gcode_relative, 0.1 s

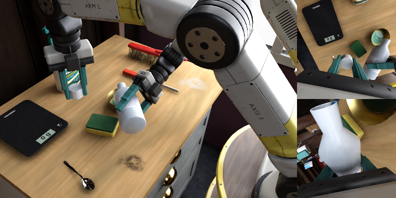R 583 143 88, 7 93 -35, -30 -32 -90, 71. L 683 237 197, 0 0 -100, -54 -84 0, 35. Camera 213 627 694, 39 -64 -66, -84 -54 4

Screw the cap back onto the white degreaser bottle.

T1 G91 G1 X0.0 Y0.0 Z0.0 A0.0 B0.0 C0.0 S61.1
T2 G91 G1 X0.0 Y0.0 Z0.0 A0.0 B0.0 C0.0 S0.0
